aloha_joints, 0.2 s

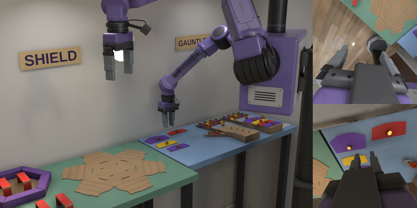R joints 98 27 38 73 -48 -56 75, 566 -246 77, -1 0 -100, -47 -88 1, 29. L joints 162 -15 -35 102 49 -86 -14, 445 382 467, 0 0 -100, 0 -100 0, 94. Torso joints 831. Base. Camera -135 1314 687, 42 -86 -28, -90 -44 -2
[2.821, -0.270, -0.618, 1.777, 0.859, -1.510, -0.241, 1.00, 1.712, 0.470, 0.665, 1.281, -0.845, -0.980, 1.314, 0.31, 0.831, 0.000, 0.000, 0.000]

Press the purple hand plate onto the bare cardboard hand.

[2.822, -0.270, -0.618, 1.777, 0.860, -1.512, -0.240, 1.00, 1.562, 0.302, 0.731, 0.991, -0.751, -1.041, 1.262, 0.31, 0.831, 0.000, 0.000, 0.000]
